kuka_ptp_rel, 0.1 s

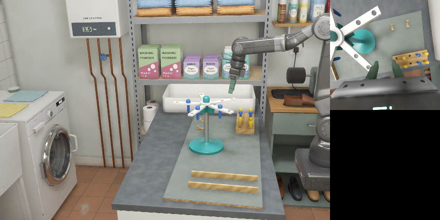R joints 13 15 83 1 72 -2, 489 -159 264, 18 -2 -98, -18 -98 -1, 37. Torso joints 454. Base. Camera 544 1570 819, 15 -92 -36, -99 -14 -4

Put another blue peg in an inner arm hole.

PTP_REL {A1 2.66, A2 1.03, A3 1.07, A4 -0.07, A5 -2.06, A6 0.06}
